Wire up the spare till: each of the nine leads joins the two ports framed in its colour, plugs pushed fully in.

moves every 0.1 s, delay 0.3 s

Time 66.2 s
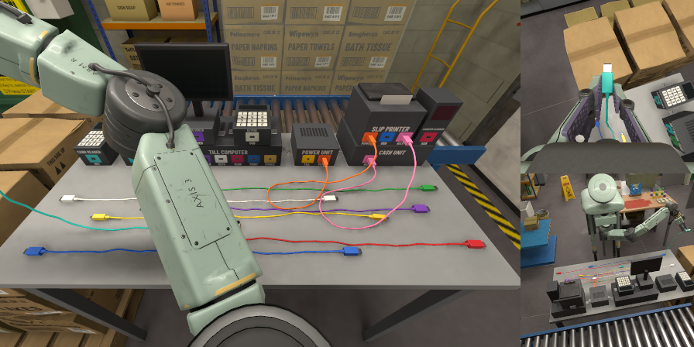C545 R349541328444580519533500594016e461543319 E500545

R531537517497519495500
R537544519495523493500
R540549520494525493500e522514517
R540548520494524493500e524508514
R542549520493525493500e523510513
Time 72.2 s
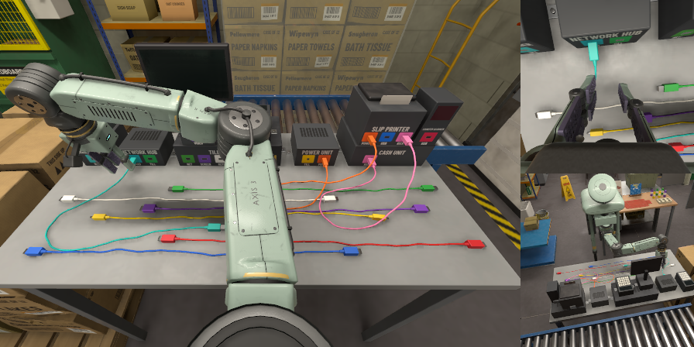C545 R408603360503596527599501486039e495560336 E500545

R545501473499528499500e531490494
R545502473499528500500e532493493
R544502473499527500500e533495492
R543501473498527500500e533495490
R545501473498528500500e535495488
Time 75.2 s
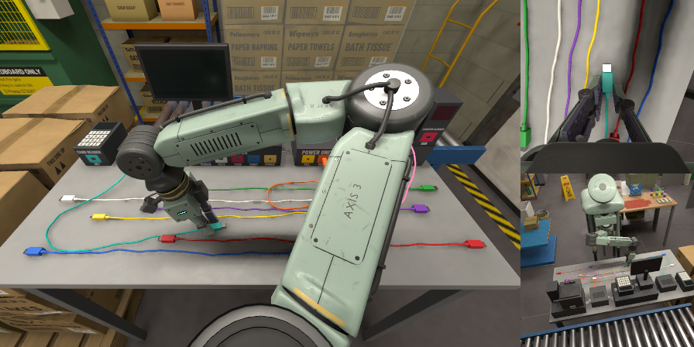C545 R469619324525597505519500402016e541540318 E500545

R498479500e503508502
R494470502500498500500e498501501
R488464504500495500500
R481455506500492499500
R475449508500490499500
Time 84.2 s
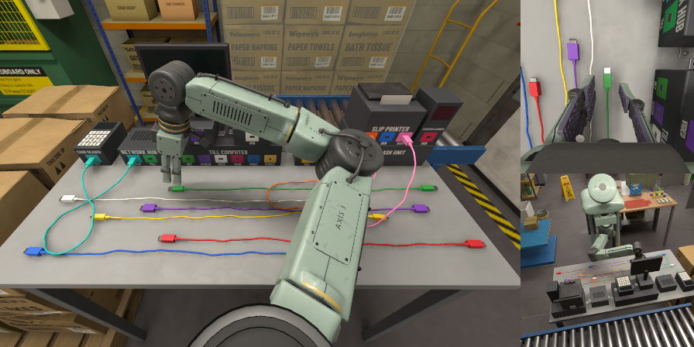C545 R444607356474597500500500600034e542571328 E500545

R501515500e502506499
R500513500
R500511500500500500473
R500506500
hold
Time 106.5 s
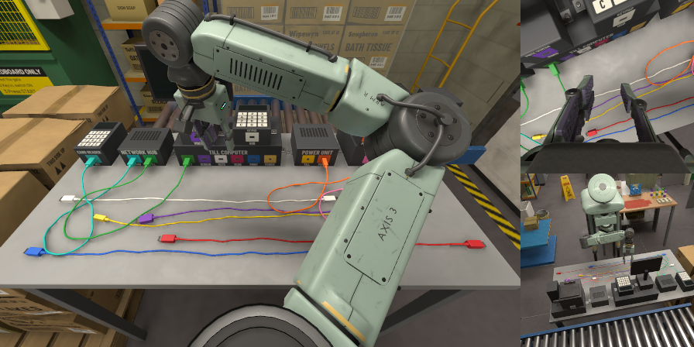C545 R480581356510596525591501459042e556547312 E500545

R565501485499523499500e529504456
R564500485499522500500e525504456
R564500485499522500500e519492448
R565500485500522499500e514490448
R564502485500522499500e512500456
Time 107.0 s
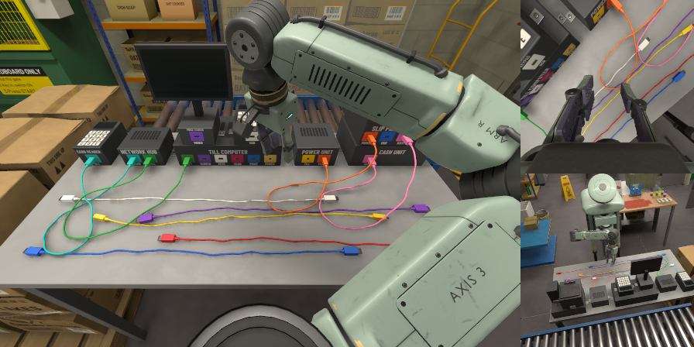C545 R515580348519597518566501425042e575545287 E500545

R562508485500522500500e511508463
R560518486499521500500e511513466
R555530487500519499500e510517471
R546539490500516499500e506510473
R537542492500513499500e502502477
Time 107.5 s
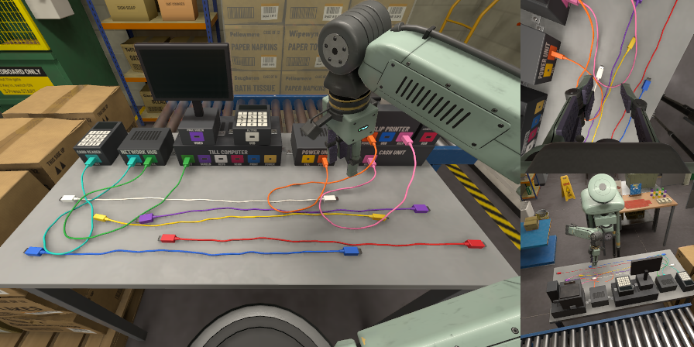C545 R550582339524597508531501405042e584545262 E500545

R527535494500509499500e502505485
R518525496500506500500e503509492
R509514498500503500500
hold
R500501500
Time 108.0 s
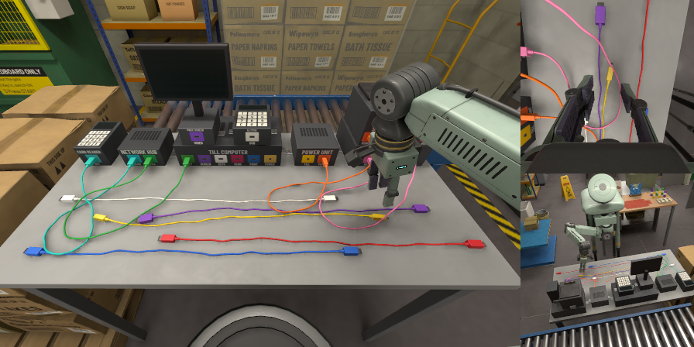C545 R572599334526597501504500400042e587551249 E500545

hold
hold
R495506500500503505478
R490513500501506510500
R488519500501508514500
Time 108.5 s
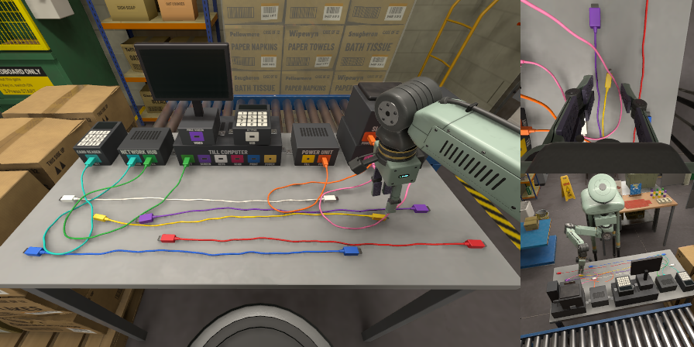C545 R575604333526597500500500400042e587552248 E500545

R487520500501508514500
R490519500501506510500
R496517500501503505500e502511498
R501514500e501506498
R503512500e501505498
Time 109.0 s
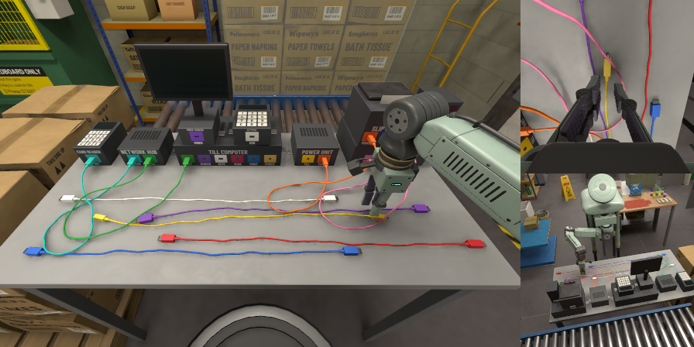C545 R570612334506600499489500401020e590560247 E500545

R509507499
R515503497
R518500497
R517500498
R511500499499500498500
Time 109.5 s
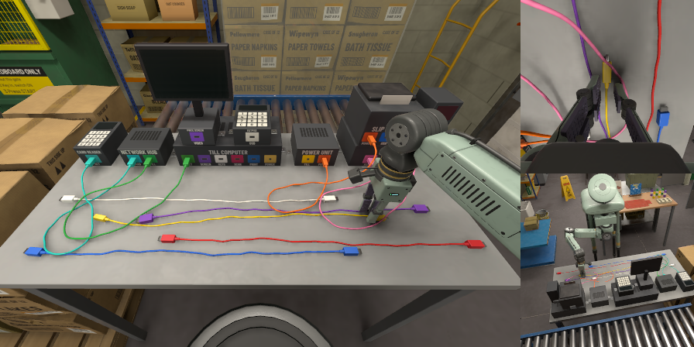C545 R572619333504600500487500401020e590565246 E500545

R505500499499500494500
R497499500499500489500
R491499501498500486500e497482511
R490501502498500488500e497483513
R493503502499500492500e498490509
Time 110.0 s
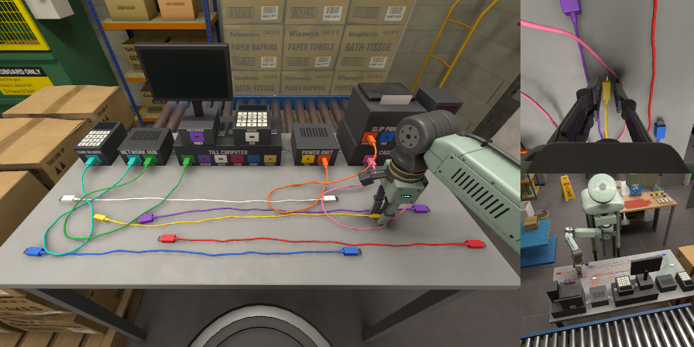C545 R578619332509600499487500401020e590565244 E500545

R497502501500500496500
hold
R499501500
hold
hold
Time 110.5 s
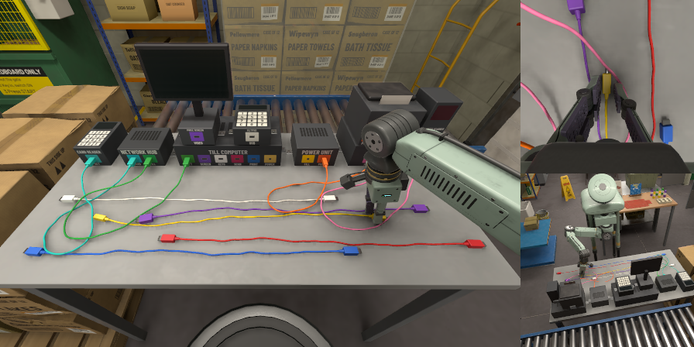C545 R575619333525597497487501401020e589558249 E500545

hold
R500501500500500500480
hold
hold
hold
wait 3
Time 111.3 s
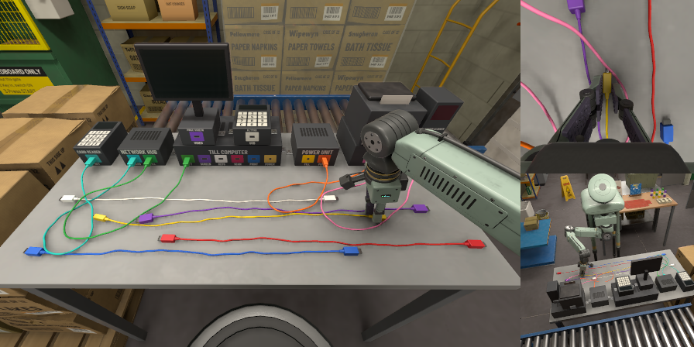C545 R575619333525597497487501401014e589558249 E500545

hold
hold
hold
R490500501499500500500
R482497502
R484487502
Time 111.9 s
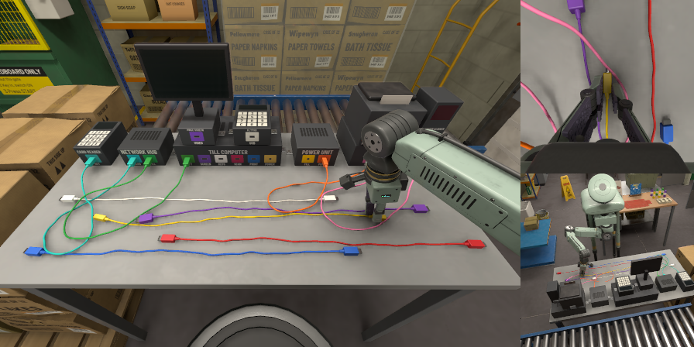C545 R575619333525597497487501401012e589558249 E500545

R493477501500499500500
R507469500500498499500e496485496
R519462500500497497500e494480492
R530455500499495496500e493479490
R537450500499494494500e493480489
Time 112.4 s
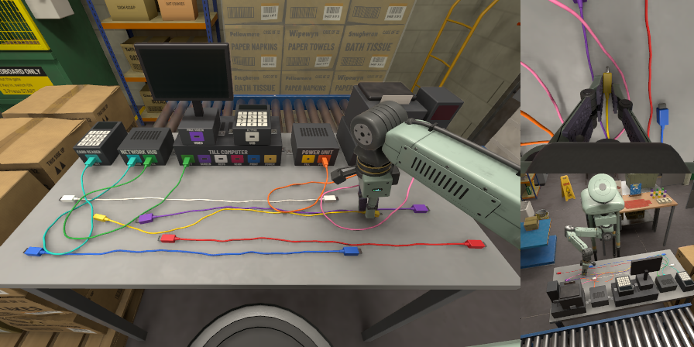C545 R569614334526597497488500401012e588556252 E500545

R541451499500493493500e493482489
R544452500500492493500e495487491
R549454499500492492500e497492493
R551458499500491492500e499498495
R553461499501491491500e499499496
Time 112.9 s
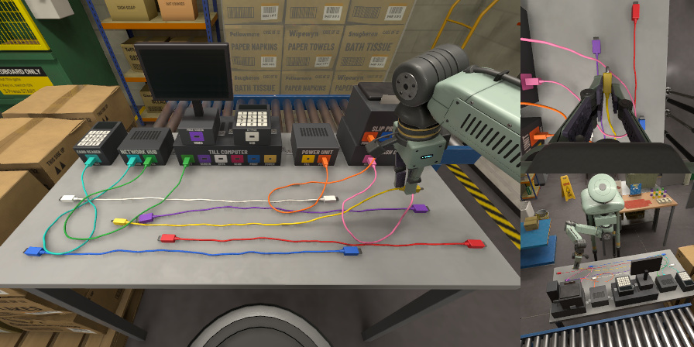C545 R585590334533594499498500400012e585545247 E500545

R553462500501491491500e500500498
R554461500501491491500
R554461500502491491500
R551460500502491491500e499498504
R549458501502491491500e501503511
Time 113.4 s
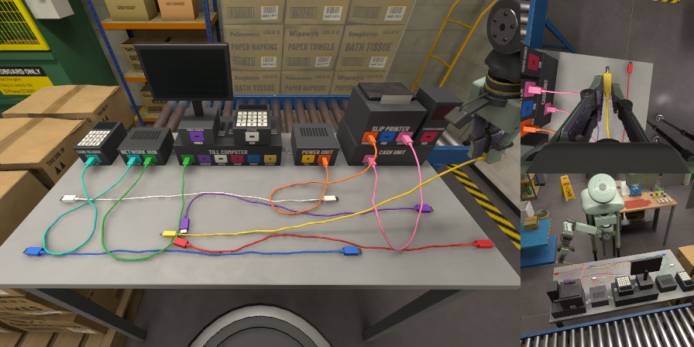C545 R613566333545589507514500401012e584544244 E500545

R543462501502492492500e500501513
R533470501502493494500e500500511
R515483503501493496500e501503505
R498497505501491498500
R478512508500489501500
